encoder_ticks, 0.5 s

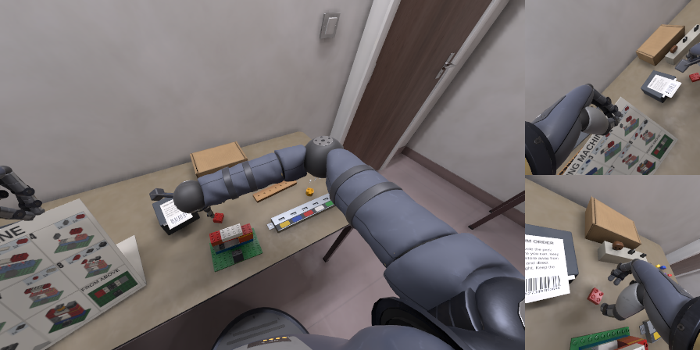R joints 82 3 -100 96 47 -95 113, 500 65 89, -1 0 -100, 95 -30 0, 47, tips 15 16 125, 24 78 125, 6 77 125, -10 40 66, -21 39 60. L joints 138 93 -107 132 85 -86 40, 398 360 321, 0 0 -100, -100 0 0, 0, tips 15 -41 124, 23 -50 125, 6 -49 125, -10 -41 60, -22 -40 55. Torso joints 626. Base. Head -13 46. Camera 129 -18 599, 68 -16 -72, -23 -97 0
2987,2084,909,3136,2588,969,3334,47,15,16,125,24,78,125,6,77,125,-10,40,66,-21,39,60,3614,3102,831,3549,3018,1074,2498,0,15,-41,124,23,-50,125,6,-49,125,-10,-41,60,-22,-40,55,626,0,0,2048,1897,2570

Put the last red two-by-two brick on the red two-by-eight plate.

2958,2071,895,3106,2566,971,3357,47,15,16,125,24,78,125,6,77,125,-10,40,66,-21,39,60,3613,3103,831,3549,3018,1075,2498,0,15,-43,123,23,-49,125,6,-48,124,-10,-41,59,-21,-40,54,626,0,0,2048,1897,2570
